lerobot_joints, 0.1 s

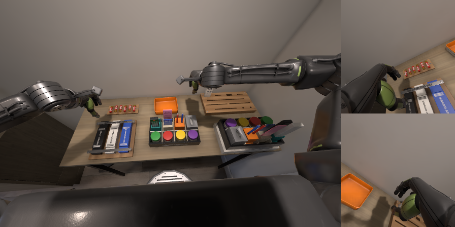R joints 100 43 -109 118 42 -69 88, 521 -144 212, 17 -2 -99, 99 1 17, 29, tips 14 25 124, 24 69 126, 6 69 125, -10 40 66, -22 39 60. L joints 74 77 -78 131 50 -77 73, 423 313 202, 0 0 -100, -97 -25 0, 57, tips 15 -10 124, 24 -83 126, 7 -83 125, -10 -41 66, -22 -39 60. Torso joints 464. Base. Head -3 56. Camera 94 -3 621, 56 -3 -83, -6 -100 0
{"right_j1.pos": 100.4, "right_j2.pos": 43.3, "right_j3.pos": -109.3, "right_j4.pos": 117.8, "right_j5.pos": 42.3, "right_j6.pos": -68.6, "right_j7.pos": 87.9, "right_grip.pos": 30, "right_thumb_x.pos": 14.5, "right_thumb_y.pos": 24.8, "right_thumb_z.pos": 124.2, "right_index_x.pos": 24.0, "right_index_y.pos": 68.9, "right_index_z.pos": 125.6, "right_middle_x.pos": 5.9, "right_middle_y.pos": 69.0, "right_middle_z.pos": 125.2, "right_ring_x.pos": -9.8, "right_ring_y.pos": 40.1, "right_ring_z.pos": 66.0, "right_little_x.pos": -21.5, "right_little_y.pos": 38.6, "right_little_z.pos": 59.9, "left_j1.pos": 73.7, "left_j2.pos": 77.2, "left_j3.pos": -77.6, "left_j4.pos": 131.5, "left_j5.pos": 49.8, "left_j6.pos": -77.2, "left_j7.pos": 72.6, "left_grip.pos": 60, "left_thumb_x.pos": 14.9, "left_thumb_y.pos": -10.4, "left_thumb_z.pos": 124.4, "left_index_x.pos": 23.6, "left_index_y.pos": -82.9, "left_index_z.pos": 125.6, "left_middle_x.pos": 6.6, "left_middle_y.pos": -82.7, "left_middle_z.pos": 125.2, "left_ring_x.pos": -10.2, "left_ring_y.pos": -40.5, "left_ring_z.pos": 66.5, "left_little_x.pos": -21.7, "left_little_y.pos": -38.7, "left_little_z.pos": 59.9, "t1.pos": 463.8, "forward.pos": 0.0, "left.pos": 0.0, "turn_left.pos": 0.0, "pan.pos": -3.4, "tilt.pos": 55.7}

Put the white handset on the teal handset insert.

{"right_j1.pos": 100.7, "right_j2.pos": 48.4, "right_j3.pos": -110.7, "right_j4.pos": 112.5, "right_j5.pos": 42.4, "right_j6.pos": -60.1, "right_j7.pos": 81.1, "right_grip.pos": 30, "right_thumb_x.pos": 14.6, "right_thumb_y.pos": 24.6, "right_thumb_z.pos": 124.2, "right_index_x.pos": 23.9, "right_index_y.pos": 68.9, "right_index_z.pos": 125.2, "right_middle_x.pos": 5.9, "right_middle_y.pos": 69.0, "right_middle_z.pos": 125.2, "right_ring_x.pos": -9.9, "right_ring_y.pos": 40.1, "right_ring_z.pos": 65.4, "right_little_x.pos": -21.3, "right_little_y.pos": 38.6, "right_little_z.pos": 59.9, "left_j1.pos": 73.7, "left_j2.pos": 77.1, "left_j3.pos": -77.6, "left_j4.pos": 131.5, "left_j5.pos": 49.9, "left_j6.pos": -77.3, "left_j7.pos": 72.5, "left_grip.pos": 60, "left_thumb_x.pos": 14.9, "left_thumb_y.pos": -10.6, "left_thumb_z.pos": 124.4, "left_index_x.pos": 23.6, "left_index_y.pos": -83.0, "left_index_z.pos": 125.6, "left_middle_x.pos": 6.6, "left_middle_y.pos": -82.9, "left_middle_z.pos": 125.2, "left_ring_x.pos": -10.2, "left_ring_y.pos": -40.6, "left_ring_z.pos": 66.5, "left_little_x.pos": -21.4, "left_little_y.pos": -38.6, "left_little_z.pos": 59.9, "t1.pos": 463.4, "forward.pos": 0.0, "left.pos": 0.0, "turn_left.pos": 0.0, "pan.pos": -3.4, "tilt.pos": 55.7}
